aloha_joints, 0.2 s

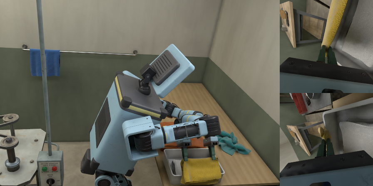R joints 123 3 -123 112 102 -101 101, 342 -143 947, 1 -73 -69, -1 69 -73, 5. L joints 78 4 -61 76 77 -64 55, 513 -150 951, 0 -73 -68, 2 68 -73, 8. Torso joints 461. Base. Camera -244 -1207 1981, 21 85 -47, 98 -18 11
[1.364, 0.069, -1.068, 1.324, 1.341, -1.111, 0.961, 0.08, 2.151, 0.058, -2.141, 1.951, 1.777, -1.770, 1.763, 0.04, 0.461, 0.000, 0.000, 0.000]

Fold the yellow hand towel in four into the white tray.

[1.339, 0.116, -1.060, 1.358, 1.350, -1.117, 0.941, 0.04, 2.119, 0.005, -2.132, 1.896, 1.776, -1.770, 1.769, 0.00, 0.461, 0.000, 0.000, 0.000]
